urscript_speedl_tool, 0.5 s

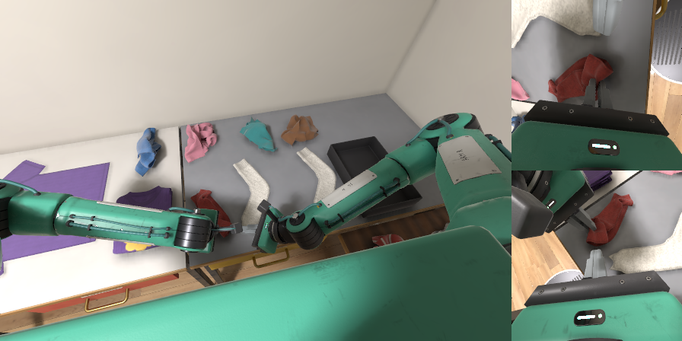R -35 641 242, -73 64 23, 30 -1 95, 0. L -130 674 258, 5 92 38, -11 39 -92, 6. Base. Head -12 54. Camera 1512, 0 81 59, 100 0 0

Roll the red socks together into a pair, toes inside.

speedl(in_tool([0.003, 0.009, 0.003, 0.15, 0.00, -0.12]), a=5) # right
rq_move(255) # right
speedl(in_tool([-0.008, -0.039, -0.019, -0.61, -0.06, -0.30]), a=5) # left
rq_move(243) # left
set_base([0.000, 0.000, 0.000])
set_head([0.00, 0.00])
